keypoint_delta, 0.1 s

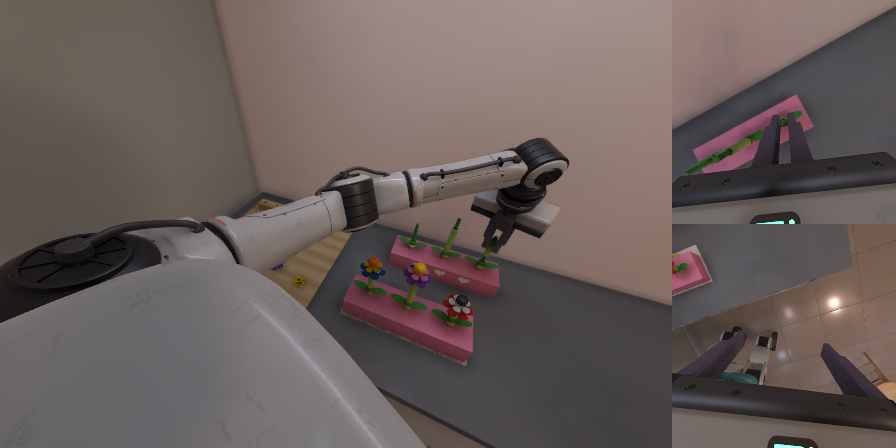R 384 211 -91, 0 100 0, 63 0 -78, 128. L 383 408 413, 25 94 24, 70 0 -71, 14. Base. Head 51 40. Camera 550, 0 64 77, 100 0 0

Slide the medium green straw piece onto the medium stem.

R500500500 L501517500497501503503501497 B500500500
